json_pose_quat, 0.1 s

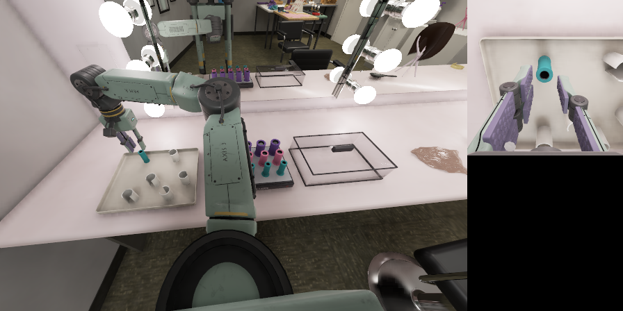R 699 326 102, 0 -1 -100, 0 -100 1, 30. Base. Head -6 49. Camera 234 -8 534, 66 -7 -75, -10 -100 0
{"arm": {"position": [0.699, 0.326, 0.102], "rotation": [0.003, 1.000, -0.001, 0.001], "gripper": 0.030}, "base": [0.000, 0.000, 0.000], "head": [-0.099, 0.851]}

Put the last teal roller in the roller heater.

{"arm": {"position": [0.700, 0.326, 0.099], "rotation": [0.000, 1.000, -0.001, 0.002]}}
